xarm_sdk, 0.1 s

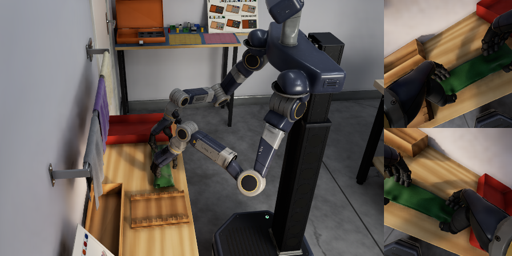R 506 -78 52, -17 21 -96, 99 -1 -17, 50, tips 15 14 125, 21 79 125, 4 79 125, -13 80 122, -28 82 109. L 500 69 52, -17 -21 -96, -99 1 17, 50, tips 15 -15 124, 21 -79 126, 4 -80 125, -12 -80 122, -28 -82 109. Base. Camera 557 1322 1057, -11 -83 -54, -99 12 1
right.set_servo_cartesian([505.9, -78.2, 51.7, -169.9, -11.8, 87.4])
right.set_gripper_position(445)
right.move_thumb(14.8, 14.0, 124.5)
right.move_index(21.2, 79.5, 125.4)
right.move_middle(3.8, 78.9, 125.0)
right.move_ring(-12.9, 79.5, 121.7)
right.move_little(-27.6, 82.1, 109.1)
left.set_servo_cartesian([500.2, 69.1, 52.3, 169.9, -12.0, -88.3])
left.set_gripper_position(441)
left.move_thumb(15.0, -14.6, 124.1)
left.move_index(21.0, -79.1, 125.7)
left.move_middle(4.0, -79.7, 125.5)
left.move_ring(-12.1, -80.1, 121.8)
left.move_little(-27.9, -81.6, 109.1)
base.move(0.0, 0.0, 0.0)

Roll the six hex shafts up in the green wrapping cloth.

right.set_servo_cartesian([503.3, -78.4, 48.6, -169.9, -11.9, 87.4])
right.set_gripper_position(444)
right.move_thumb(14.9, 14.1, 124.5)
right.move_index(21.2, 79.4, 124.9)
right.move_ring(-12.1, 79.0, 121.2)
right.move_little(-27.4, 81.7, 108.9)
left.set_servo_cartesian([497.7, 69.4, 48.7, 169.9, -11.9, -88.3])
left.set_gripper_position(443)
left.move_index(21.0, -79.3, 125.7)
left.move_little(-27.8, -81.6, 109.0)
